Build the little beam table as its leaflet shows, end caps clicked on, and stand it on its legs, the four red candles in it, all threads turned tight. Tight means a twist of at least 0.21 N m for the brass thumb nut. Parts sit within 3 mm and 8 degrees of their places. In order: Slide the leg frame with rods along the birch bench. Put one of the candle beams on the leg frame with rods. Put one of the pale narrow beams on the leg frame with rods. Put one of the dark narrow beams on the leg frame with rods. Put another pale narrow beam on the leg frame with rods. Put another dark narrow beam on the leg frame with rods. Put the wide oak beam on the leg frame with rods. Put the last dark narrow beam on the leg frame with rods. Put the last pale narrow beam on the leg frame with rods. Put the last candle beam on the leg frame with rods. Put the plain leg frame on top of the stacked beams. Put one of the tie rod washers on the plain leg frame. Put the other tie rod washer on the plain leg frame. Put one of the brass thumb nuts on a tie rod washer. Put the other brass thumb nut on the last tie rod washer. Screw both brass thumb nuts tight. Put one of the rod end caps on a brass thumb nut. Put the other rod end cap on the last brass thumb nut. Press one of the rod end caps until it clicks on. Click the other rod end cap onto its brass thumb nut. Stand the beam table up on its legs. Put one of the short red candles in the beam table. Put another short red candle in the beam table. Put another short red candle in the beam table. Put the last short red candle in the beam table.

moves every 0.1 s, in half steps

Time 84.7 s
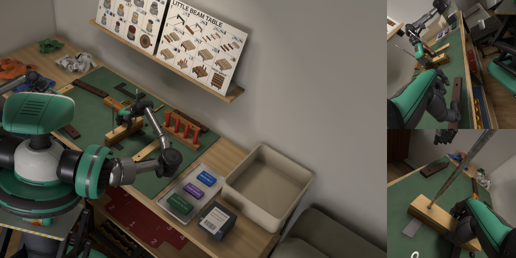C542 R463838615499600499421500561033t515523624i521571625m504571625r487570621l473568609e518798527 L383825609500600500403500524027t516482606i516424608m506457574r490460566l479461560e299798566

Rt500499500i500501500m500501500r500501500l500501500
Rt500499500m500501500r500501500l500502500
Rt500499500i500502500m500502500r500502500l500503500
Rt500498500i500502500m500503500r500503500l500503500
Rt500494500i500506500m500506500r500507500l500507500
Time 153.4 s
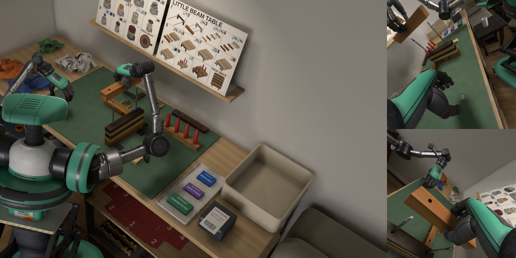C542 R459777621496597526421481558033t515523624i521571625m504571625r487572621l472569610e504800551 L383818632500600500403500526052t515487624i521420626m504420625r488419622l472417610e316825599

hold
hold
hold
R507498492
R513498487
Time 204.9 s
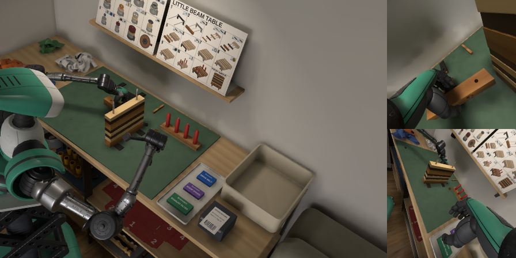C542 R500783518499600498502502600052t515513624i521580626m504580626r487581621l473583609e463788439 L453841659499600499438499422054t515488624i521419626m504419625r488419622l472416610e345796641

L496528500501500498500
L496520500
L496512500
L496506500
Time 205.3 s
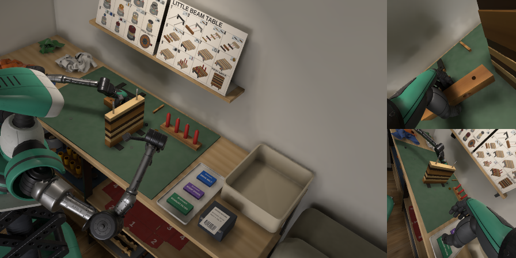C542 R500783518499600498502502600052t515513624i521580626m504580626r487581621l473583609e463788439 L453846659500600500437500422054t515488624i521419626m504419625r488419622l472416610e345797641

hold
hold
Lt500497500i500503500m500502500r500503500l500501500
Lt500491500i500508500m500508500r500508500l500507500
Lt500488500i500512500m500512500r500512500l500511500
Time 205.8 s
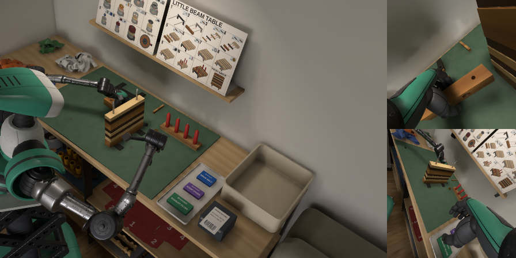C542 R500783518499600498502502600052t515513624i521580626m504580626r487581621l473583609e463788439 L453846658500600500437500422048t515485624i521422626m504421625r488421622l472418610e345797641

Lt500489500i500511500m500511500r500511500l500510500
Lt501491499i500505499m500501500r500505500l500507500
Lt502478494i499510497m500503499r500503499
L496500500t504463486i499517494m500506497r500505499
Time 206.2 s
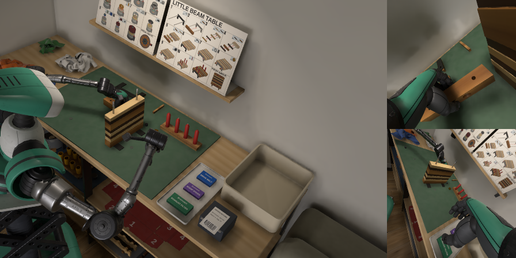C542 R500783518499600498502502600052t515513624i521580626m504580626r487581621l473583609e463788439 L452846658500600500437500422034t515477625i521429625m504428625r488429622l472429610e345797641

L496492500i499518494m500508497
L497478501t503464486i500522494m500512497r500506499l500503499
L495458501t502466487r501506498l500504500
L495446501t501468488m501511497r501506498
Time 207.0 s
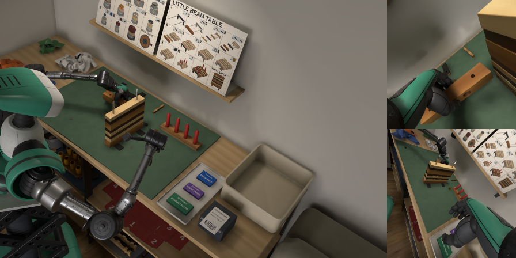C542 R500783518499600498502502600052t515513624i521580626m504580626r487581621l473583609e463788439 L453835658500600500437500422032t517476624i521429626m504429625r487430621l473432609e345795641

L495498501t497481495
Lt497482495i500512497m500505499
Ll500501500
L490494497500502500500t498479494
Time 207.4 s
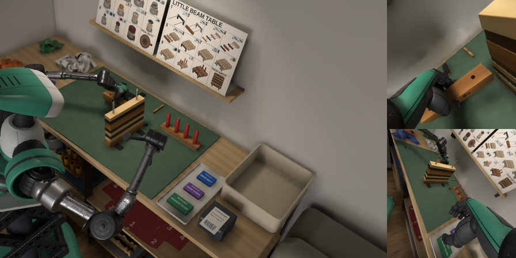C542 R500783518499600498502502600052t515513624i521580626m504580626r487581621l473583609e463788439 L453835659500600500437500422033t516477624i521429625m504429625r487430622l473431609e345795641

L482486492500506500500t498478493i500512497r500503499
L468468479501520498500t499477493i500513497m500506498
L453446465501538498500t499476493r501504499
L449426453500556500500t499475493i499514497
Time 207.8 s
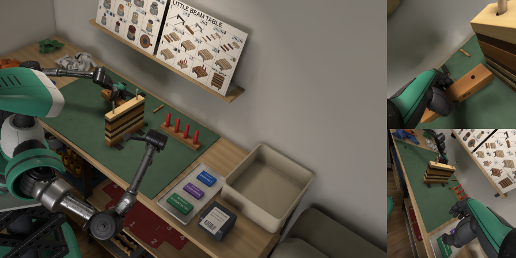C542 R500783519499600498502502600052t515513624i521580626m504580626r487581621l473583609e463788439 L448830654500600500427500431033t515477624i521429625m504429625r487430622l472431609e338790642

L453414446498570499500t499474492m501506498
L465410445498578499500e505482503
L478412447499580497500t499475492r500503499
L488414449499582497500t499476493
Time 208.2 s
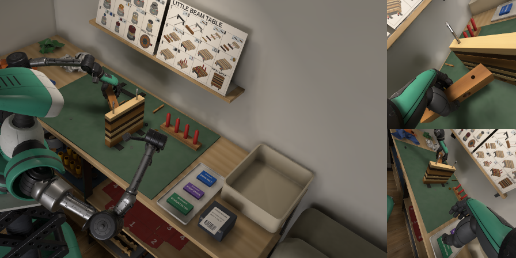C542 R500783518499600498502502600052t515513624i521580626m504580626r487581621l473583609e463788439 L442813644499600500403499475033t515477624i521430626m504429625r488430622l472431609e328781641

L498416448498582499500
L508416447498582499500
L517416443498584499500t498477494i500513497
L525414438498582499500
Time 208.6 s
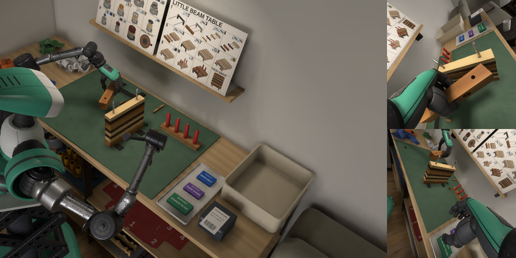C542 R500783518499600498502502600052t515513624i521580626m504580626r487581621l473583609e463788439 L444797633500600500405499530033t515477624i521430626m504430625r488430621l472431609e339784643

L535412433498578499500
L546410430498560499500t498478494i500511497m500505499r500502499
L556414429498534499500
L561428432500512500500t499479494
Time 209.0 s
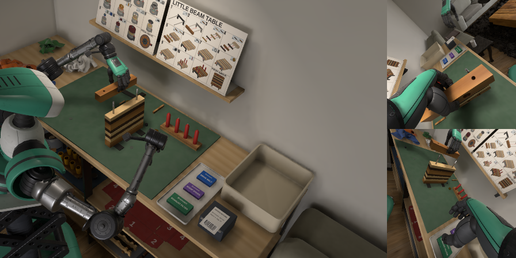C542 R500783518499600498502502600052t515513624i521580626m504580626r487581621l473583609e463788439 L453780620499600500425500566033t514478624i521430625m504430625r488430621l472431609e366783641

L561450441r500502500
L554474453499500497500
L543498467
L531512479t500477493m500505498r500503499
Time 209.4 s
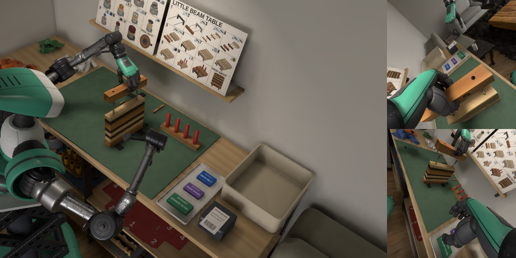C542 R500783518499600498502502600052t515513624i521580626m504580626r487581621l473583609e463788439 L465774611499600500426500567033t514478624i521430625m504429625r487429622l472431609e380778636

L519520488
L508516495e534498483
Lt500476493i500513497m500506498
Lt500475493
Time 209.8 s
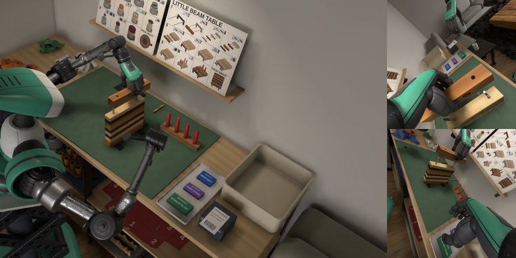C542 R500783518499600498502502600052t515513624i521580626m504580626r487581621l473583609e463788439 L468777609500600500426500567033t515477624i521430625m504429625r487430621l472431609e381779636

Lt500474492i500514496
hold
Lt500475493
L492498502
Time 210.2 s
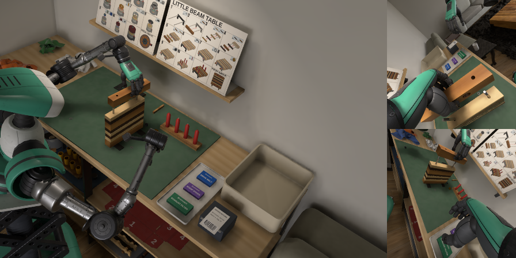C542 R500783518499600498502502600052t515513624i521580626m504580626r487581621l473583609e463788439 L468777609500600500426500567033t515477624i521430625m504429625r487430621l472431609e381779636

L487498506500498500500
L479498511
L476500514500496500500t500476493i499512497
L477502515
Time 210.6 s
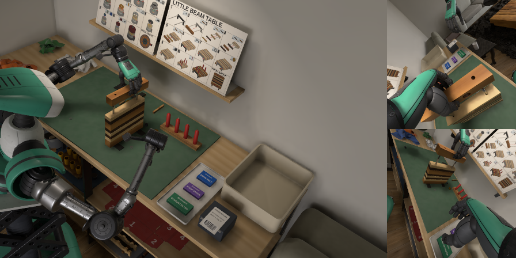C542 R500783518499600498502502600052t515513624i521580626m504580626r487581621l473583609e463788439 L465777612499600500425499566033t515477624i521430625m504430625r487430621l472431609e378779637

L481502512498498499500
L487504506
L491506504
L495510501
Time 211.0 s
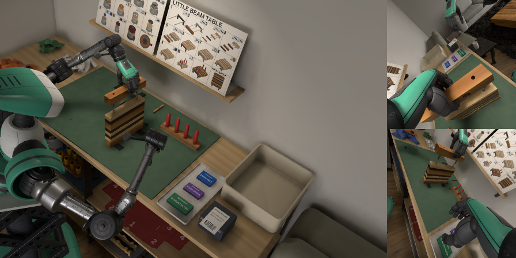C542 R500783518499600498502502600052t515513624i521580626m504580626r487581621l473583609e463788439 L463779614499600500424500565033t515477624i521430625m504430625r487430621l472431609e376780638

L496514500
L495516497
L495516497
hold
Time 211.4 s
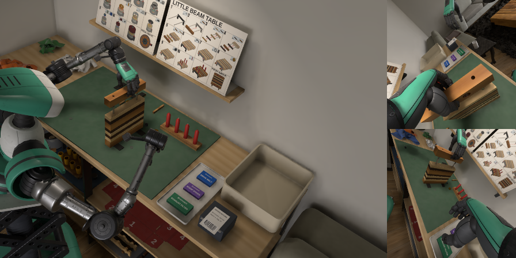C542 R500783518499600498502502600052t515513624i521580626m504580626r487581621l473583609e463788439 L463782614499600500424500565033t515477624i521430625m504430625r487430621l472431609e374782638

L497502498
hold
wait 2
L497502498
L497510498
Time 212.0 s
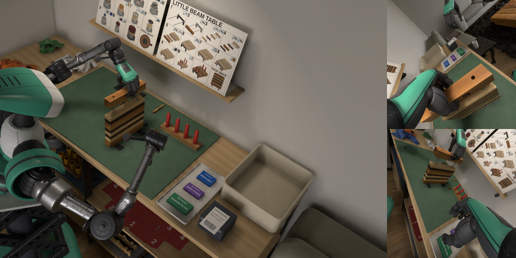C542 R500783518499600498502502600052t515513624i521580626m504580626r487581621l473583609e463788439 L463783614499600500424500565033t515477624i521430625m504430625r487430621l472431609e374783638

L496522500501498498500
L496528500t500475493l499501500
L495524497
L497516498
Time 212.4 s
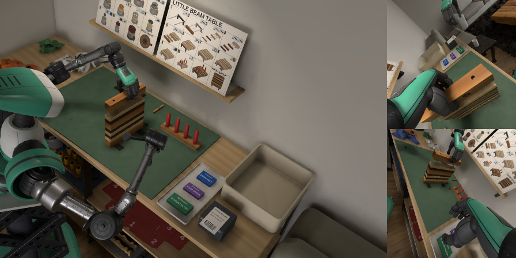C542 R500783518499600498502502600052t515513624i521580626m504580626r487581621l473583609e463788439 L463788614500600500424499565033t515477624i521430625m504430625r487430621l471431610e372785639

L497508498l500502500
hold
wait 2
L496500500
L497504498
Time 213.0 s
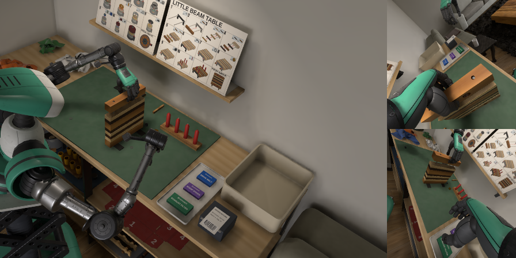C542 R500783518499600498502502600052t515513624i521580626m504580626r487581621l473583609e463788439 L463789614500600501424499565033t515477624i521430625m504430625r487430621l471431610e372786639

L495510497
L497516498
L496522500
L496524500
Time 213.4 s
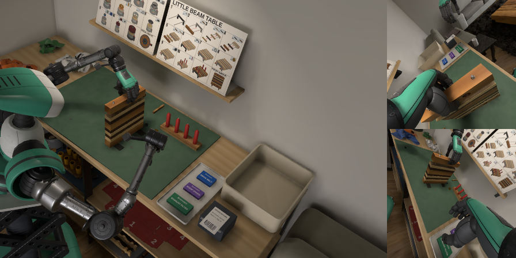C542 R500783518499600498502502600052t515513624i521580626m504580626r487581621l473583609e463788439 L463792614500600500424499565033t515477624i521430625m504430625r487430621l471431610e371787639

L496524500
L497520498
L497514498
L497510498t499482495i500509498m500504499r500501500l501501500
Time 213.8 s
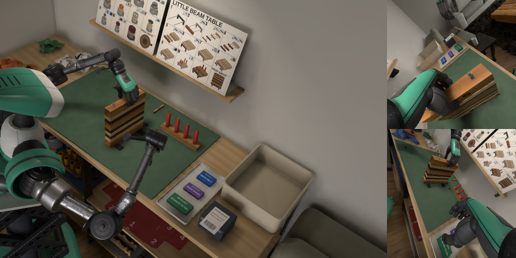C542 R500783518499600498502502600052t515513624i521580626m504580626r487581621l473583609e463788439 L463797614500600501424499565033t515477624i521430625m504430625r487430621l471431610e369789639

Lt500494499i500503500m500501500
Lt500501500i500499500m500499500r500499500l500499500
L496502500t500501500i500499500m500499500r500499500
Lt500501500i500498500m500498500r500498500l499497500
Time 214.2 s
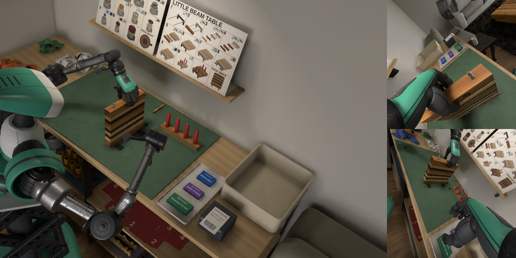C542 R500783518499600498502502600052t515513624i521580626m504580626r487581621l473583609e463788439 L463797614500600501424499565037t515480624i521428625m504428625r487429621l471430610e369790639

Lt500502500i500498500m500497500r500497500l500497500
Lt500506500i500494500m500494500r500494500l500493500
Lt500508500i500492500m500492500r500492500l501489499
Lt500506500i500494500m500494500l501490499
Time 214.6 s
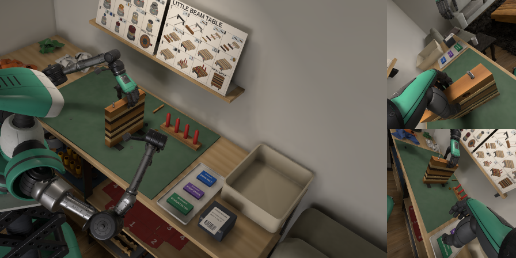C542 R500783518499600498502502600052t515513624i521580626m504580626r487581621l473583609e463788439 L463798614500600501424499565050t515486625i521421626m504421625r487422621l472421609e369790639

hold
hold
Lr500499500
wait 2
L497492498t500499500
L497484498
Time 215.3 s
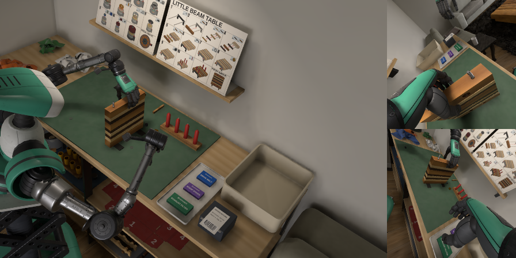C542 R500783518499600498502502600052t515513624i521580626m504580626r487581621l473583609e463788439 L463797614500600501424499565053t515487624i521420626m504419625r487419621l472417609e369790639

L497468498e545482487
L496456500
L496448500
L497452498
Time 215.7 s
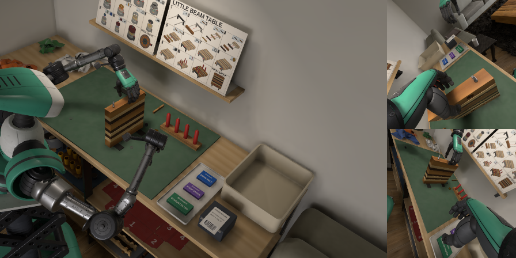C542 R500783518499600498502502600052t515513624i521580626m504580626r487581621l473583609e463788439 L463790614500600501424500565052t515487624i521420626m504419625r487419621l472417609e371785639

L497462498
L497476498
L497488498
hold
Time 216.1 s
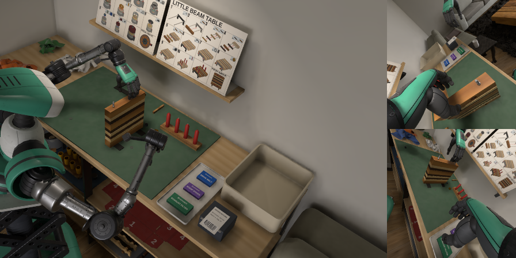C542 R500783518499600498502502600052t515513624i521580626m504580626r487581621l473583609e463788439 L463784614500600501424499565052t515487624i521420626m504419625r487419621l472417609e373783639

hold
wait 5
L497500498t500501500i500498500m500501500
Lt500506501i499492501m500510497r500506499l500502500
Lt500515501i497483501m501529479r501526488l502516499
